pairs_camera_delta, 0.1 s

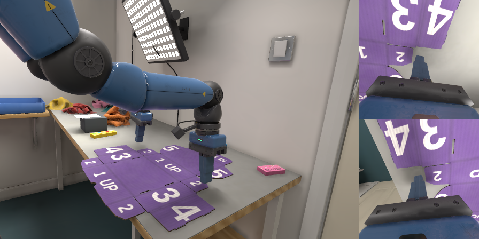R 72 158 563, -1 99 12, -61 -10 79, 0. L -168 81 865, -13 95 27, -60 -30 74, 0. Base. Camera 311, 7 -98 -20

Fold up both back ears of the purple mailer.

R: position x=+2 y=+4 z=-1 rotation rx=+0.4 ry=+0.0 rz=-0.2 | L: position x=+0 y=+2 z=+1 rotation rx=+0.3 ry=+0.1 rz=-0.1 grip=+1 | base forward=+0 left=+0 turn_left=+0.0
